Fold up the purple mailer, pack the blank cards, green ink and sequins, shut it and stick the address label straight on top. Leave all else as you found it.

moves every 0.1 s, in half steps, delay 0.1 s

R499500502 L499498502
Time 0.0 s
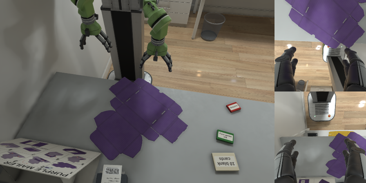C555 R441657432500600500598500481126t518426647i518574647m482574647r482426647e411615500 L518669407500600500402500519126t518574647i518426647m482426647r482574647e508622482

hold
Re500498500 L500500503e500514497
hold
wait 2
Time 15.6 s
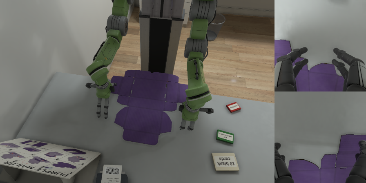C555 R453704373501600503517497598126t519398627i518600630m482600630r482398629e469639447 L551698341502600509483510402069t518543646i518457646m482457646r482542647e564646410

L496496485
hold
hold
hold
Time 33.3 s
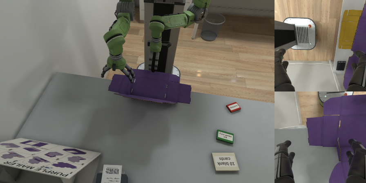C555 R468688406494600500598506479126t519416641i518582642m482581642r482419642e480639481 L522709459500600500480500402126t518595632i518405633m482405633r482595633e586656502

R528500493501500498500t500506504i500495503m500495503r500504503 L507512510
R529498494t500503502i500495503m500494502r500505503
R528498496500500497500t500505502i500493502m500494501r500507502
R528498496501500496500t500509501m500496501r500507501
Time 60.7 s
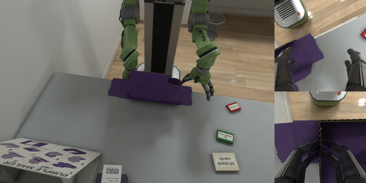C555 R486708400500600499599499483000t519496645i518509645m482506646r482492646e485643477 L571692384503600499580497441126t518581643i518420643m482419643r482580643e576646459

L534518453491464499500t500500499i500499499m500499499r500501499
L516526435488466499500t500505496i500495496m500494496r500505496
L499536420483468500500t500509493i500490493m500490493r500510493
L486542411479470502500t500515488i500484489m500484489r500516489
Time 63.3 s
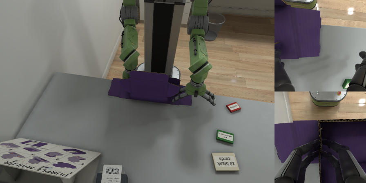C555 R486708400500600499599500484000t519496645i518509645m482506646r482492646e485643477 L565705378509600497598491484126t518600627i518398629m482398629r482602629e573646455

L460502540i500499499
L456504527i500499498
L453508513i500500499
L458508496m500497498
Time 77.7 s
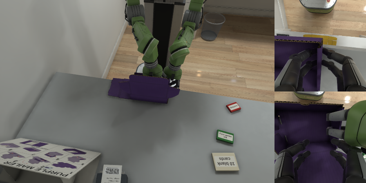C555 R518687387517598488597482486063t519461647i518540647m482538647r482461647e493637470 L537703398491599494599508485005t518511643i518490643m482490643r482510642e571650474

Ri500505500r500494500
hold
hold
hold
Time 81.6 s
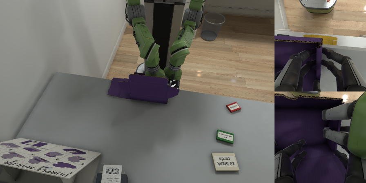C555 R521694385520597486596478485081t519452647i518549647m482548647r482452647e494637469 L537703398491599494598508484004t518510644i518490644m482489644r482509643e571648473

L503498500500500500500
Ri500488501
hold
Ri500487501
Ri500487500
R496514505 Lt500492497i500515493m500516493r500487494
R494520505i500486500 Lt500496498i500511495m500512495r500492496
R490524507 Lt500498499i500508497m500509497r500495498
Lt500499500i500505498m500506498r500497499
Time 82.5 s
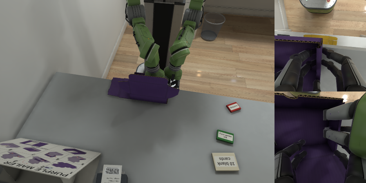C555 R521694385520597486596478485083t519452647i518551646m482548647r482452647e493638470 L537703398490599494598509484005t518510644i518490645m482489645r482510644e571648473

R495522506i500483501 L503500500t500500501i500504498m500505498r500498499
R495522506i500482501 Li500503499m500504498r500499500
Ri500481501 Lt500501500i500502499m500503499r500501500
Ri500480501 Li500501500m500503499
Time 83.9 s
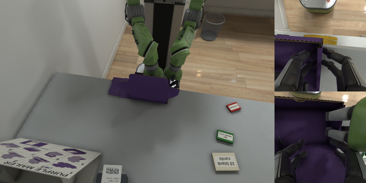C555 R519690386519597487597479485063t519452647i518531647m482548647r482452647e493637470 L537703398491599495598508484004t518511644i518491644m482490645r482510644e571648473

Ri500517500 Li500517492
R500498503500500500500i500513500
R499492502 L500498503r500483492
R498484503499500502500i500503500 L501498506
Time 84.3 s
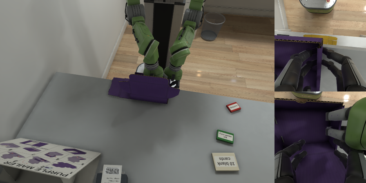C555 R519689386518598487597480485077t519452647i518545647m482548647r482452647e493637470 L537703398491599494598508484004t518511644i518491644m482490644r482510644e571648473

R499486504
hold
hold
R499500502 L500500503
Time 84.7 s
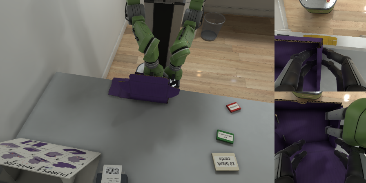C555 R519687386517598486597481485080t519452647i518548647m482548647r482452647e493636470 L537703398491599494598508484004t518511644i518491644m482490644r482510644e571648474

hold
hold
L499498504
R499498504 L501496506
hold
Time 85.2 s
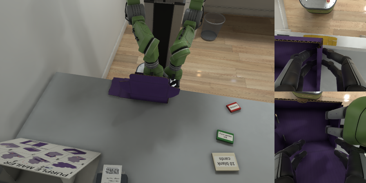C555 R519687386517598486597481485080t519452647i518548647m482548647r482452647e493636470 L537703399491599495598508484004t518511644i518491644m482490644r482510644e571648474

hold
hold
R510520503 Lt500491495i500514493m500515493r500486493
R520538503500502500500 Lt500494497i500510496m500511496r500490496
R513534502 Lt500496498i500507497m500508497r500493497
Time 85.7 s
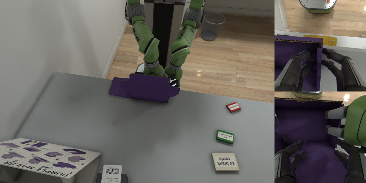C555 R520689387517598486597481485080t519452647i518548647m482548647r482452647e493637470 L538703399491599494598508484004t518511644i518491644m482490644r482510644e571648474

R500522503 L500498503t500497499i500505498m500506498r500495498
R494516505 Lt500498499i500503498m500504498r500496498
R491520506 Lt500498499i500502499m500503499r500496499
R492520504 Li500501499m500502499r500497499
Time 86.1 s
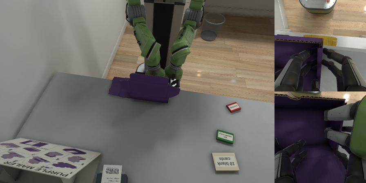C555 R521694387518597486597480484082t519452647i518550646m482548647r482452647e494638471 L538703399491599494598508484006t518512645i518490645m482489645r482511644e571648474

Ri500496501 Lt500498499i500501500
Lm500501499
Ri500493502 Li500501500r500497499
Ri500492502 Lt500499500i500501500
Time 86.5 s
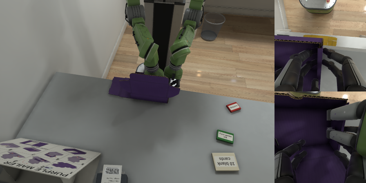C555 R520694387520597486596478485085t519452647i518553645m482548647r482452647e493638471 L538703399491599494598508484007t518513645i518489645m482489645r482512645e571648474

hold
Ri500491502 Li500500499m500501500r500498499
Ri500490502
Ri500489503 Lt500497499i500501500m500502500r500496499
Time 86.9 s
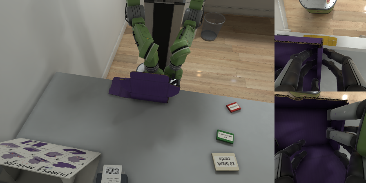C555 R520694387520597486596478485084t519452647i518552646m482548647r482452647e493638471 L538703399491599494598508484008t518513645i518489645m482488645r482512645e571648474

R499496504 Li500503499
R503458502i500488502
R507438500499502504500i500497500 Lm500503499
R505458504i500504499
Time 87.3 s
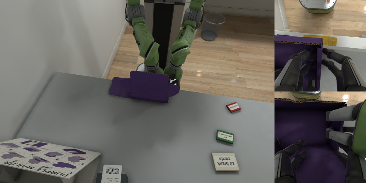C555 R521689386518597486597480484074t519452647i518542648m482548647r482452647e494637470 L538703399491599495598508484007t518512645i518489645m482488646r482511645e571648474

R502488504500500503500i500506499
R499498502
hold
hold
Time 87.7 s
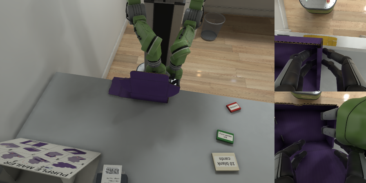C555 R521686387517598486597481484079t519452647i518547647m482548647r482452647e494636470 L538703399491599494598508484007t518512645i518489645m482488646r482511645e571648474

L502496507500504500500i500503500
L503494512500506500500t500493497i500510496m500510496r500490495
L502496511t500487494i500519491m500519491r500481490
Lt500483492i500524487m500524488r500475487
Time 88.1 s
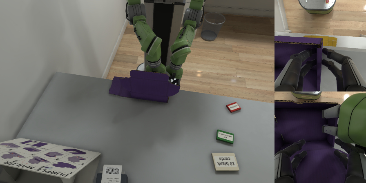C555 R521686387517598487597481484080t519452647i518548647m482548647r482452647e494636470 L538702400490599495598508482006t518511645i518489645m482489645r482511645e572648475

Lm500523488r500476487
hold
R494498505t500497500i500503500m500503500r500497500 Lt500489494i500518491m500518491r500482491
R465498524503502502500 L498500503t500496498i500507497m500506497r500494497
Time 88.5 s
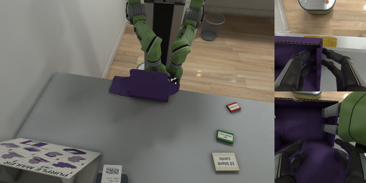C555 R521686387517598487597481484080t519452647i518548647m482548647r482452647e494636470 L538703401491599495598508481004t518510644i518490645m482490645r482509644e572648476

R431498544506504505500 L496500505t500501500i500499500m500499500r500501500
R413496548508502506500t500496500i500505500m500505500r500495500 L492498507498500499500t500501500i500499500m500499500r500501500
R407496546510500507500t500498500i500503500m500502500r500497500 L492498507
R406496543510500507500t500494500i500507500m500507500r500493500 L495500504500500497500i500500499m500499500
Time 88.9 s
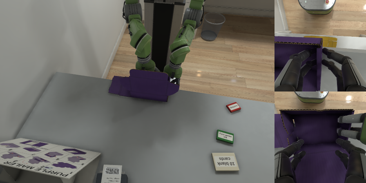C555 R506686395513599490597485481089t519447647i518552647m482552647r482448647e490638476 L537703401491599494598508481008t518512645i518488645m482488645r482512644e572648476

R406496540511500508500t500498500i500502500m500502500r500498500 L499500502500500497500t500502500i500498500m500498500r500501500
R408496541510498507500t500494500i500506500m500506500r500494500 L499500502498502496500t500510501i500489501m500489501r500510501
R412498542507500508500t500498500i500502500m500502500r500498500 L500500503499500494500t500506501i500493501m500495500r500507501
R422500539507500508500t500494500i500507500m500507500r500493500 L500498503499500494500t500508501i500491501m500492501r500510501
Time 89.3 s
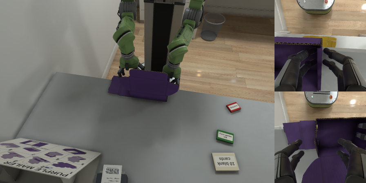C555 R485685404509600497598491481099t519442647i518557647m482557647r482443647e483638481 L537703401494600494598505481019t518518645i518482646m482482646r482517645e571648476

R430502538t500498500i500502500m500502500r500498500 Li500496501r500505501
R436504537502500504500t500494499i500506499m500506499r500494499 L498500499500500497500t500509501i500492501m500491501r500509501
R438506537501500506500t500498499i500502499m500502499r500498499 L496500495501500496500t500504500i500497500m500496500r500504500
R438506537502500507500t500493500i500507500m500507500r500493500 L494500491502500494500t500507500i500493500m500492500r500508500
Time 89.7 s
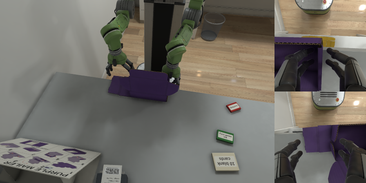C555 R470686412505600499598494481109t519437646i518562647m482562647r482438647e479639487 L536703401497600494598502481035t518526646i518475647m482475647r482525646e570648475

R437504536t500498500i500501500m500501500r500499500 L492498487502500494500t500503500i500497500m500497500r500503500
R436506537502500504500t500495500i500505500m500505500r500495500e487494521 L491498486504500495500t500507500i500492500m500493500r500507500e491496486
R437508538501500506500t500499500i500501500m500501500r500499500 L491498486504500495500t500503500i500496500m500497500r500503500e484492474
R441512536t500494500i500507500m500507500r500493500 L491500486504500495500t500507500i500492500m500492500r500508500
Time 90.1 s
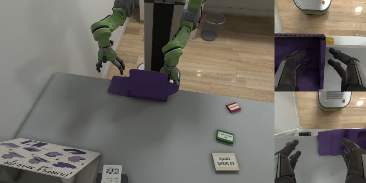C555 R455687420502600500598498481119t519432646i518567647m482567647r482433647e476639492 L535703398501600496598498481047t518532646i518469647m482469647r482531646e568647471

R445516534500502503500t500499500i500501500m500501500r500499500 L489500487504500495500t500503500i500497500m500497500r500503500
R454520529t500495500i500506500m500506500r500495500 L489498487504500495500t500507500i500493500m500492500r500508500
R463522523500502503500t500499500i500501500m500501500r500499500 L491498486502500494500t500503500i500497500m500497500r500503500
R469524519500502503500t500493498i500507498m500507498r500493498 L492504487501500496500t500507500i500492500m500492500r500508500
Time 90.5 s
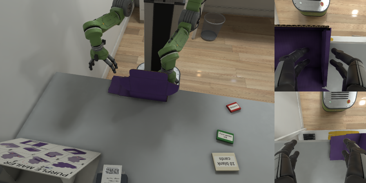C555 R444692426501600500598499480126t519427646i518573647m482573646r482428647e474640496 L532703395505600499598495481060t518538646i518463647m482463647r482538646e564644465

R473528520502504501500t500498500i500501500m500501500r500498500 L494510488502498497500t500511500i500489500m500489500r500511500
R473528520t500493497i500507497m500507497r500493497 L496520495t500511500i500489500m500489500r500511500
R474530518499502502500t500499500i500501500m500501500r500499500 L500526500
R474530518499504502500t500495496i500506496m500506496r500495496 L502516501r500503500
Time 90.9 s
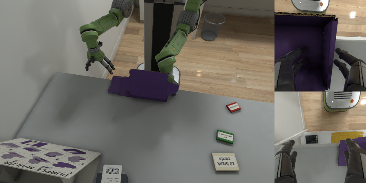C555 R437698430501600500598499478126t519422645i518578645m482578645r482422645e473642498 L531706392507600501598493481082t518550646i518452647m482452646r482549646e562642461

R474530518t500502501i500499500m500499500r500501500 Li500498500m500496500
R473530517500502500500t500496498i500504497m500504497r500496497 L502512504i500498500
R472530514500504500500t500500501i500500499m500501500r500499500 Li500497500m500495500
R473532517t500494496i500506496m500506496r500494496 Lm500495501
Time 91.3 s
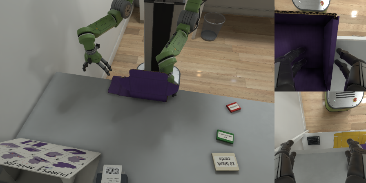C555 R431705434501600500597499476126t519419643i518580643m482580643r482420643e472644499 L531707392506600500598494481084t518551646i518451646m482452646r482550646e562643461

R475528517t500490492i500511492m500510492r500490492 Lm500494501
R486516509499502502500t500485488i500516489m500516489r500484489 Li500496500
Rt500484487i500518488m500518488r500482488 Lm500493501
Rm500513492 L502510504501500496500
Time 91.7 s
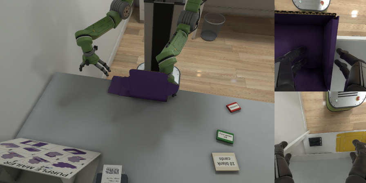C555 R427710436500600500597500474126t519407634i518593635m482593635r482407635e471646499 L531707392505600500598495481084t518551646i518450646m482452646r482550646e562643461

Lm500492500
hold
Lm500491500
hold
Lm500490500
R501500498
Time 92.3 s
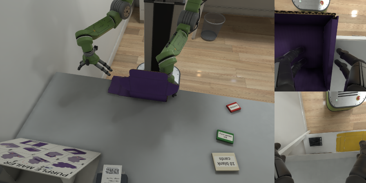C555 R427710436500600500597500474126t519399627i518601629m482603628r482399630e471646500 L531707392506600500598494481087t518551646i518448646m482451646r482550646e562643461

hold
R500498500 Li500500501m500491501
Li500501501
Li500502501m500494501
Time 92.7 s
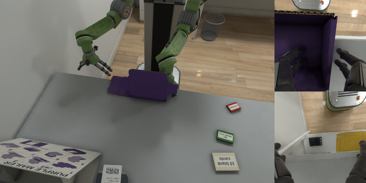C555 R427710436500600500597500474126t519399627i518601629m482603628r482399630e471646499 L531707392506600500598495481088t518551646i518447647m482446646r482550646e562643461

R502500501 Lm500496500
R508514499 Li500503500m500496500
R521532495 Lm500497500
R528542496502498501500 Li500504500
R529542494 Lm500498500
